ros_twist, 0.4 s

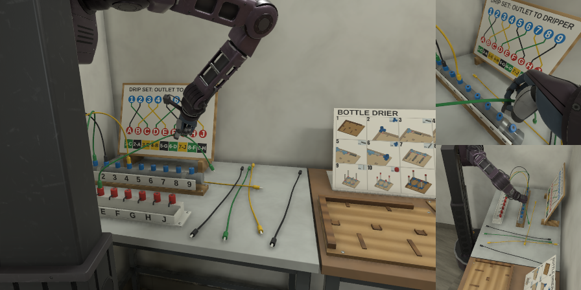R 404 -187 184, 0 41 -91, 100 0 0, 0, tips 14 34 90, 17 41 91, 5 38 53, -8 36 47, -19 35 43. Base. Camera -515 -332 420, 96 0 -27, 0 -100 -1

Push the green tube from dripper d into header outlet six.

twist: {linear: {x: -0.135, y: -0.127, z: -0.117}, angular: {x: -0.51, y: 0.00, z: -0.01}}
gripper: {position: 0.000}
thumb: {thumb_x: 0.000, thumb_y: 0.000, thumb_z: 0.000}
index: {index_x: 0.000, index_y: 0.000, index_z: 0.000}
middle: {middle_x: 0.000, middle_y: 0.000, middle_z: 0.000}
ring: {ring_x: 0.000, ring_y: 0.000, ring_z: 0.000}
little: {little_x: 0.000, little_y: 0.000, little_z: 0.000}
cmd_vel: {linear: {x: 0.000, y: 0.000}, angular: {z: 0.000}}
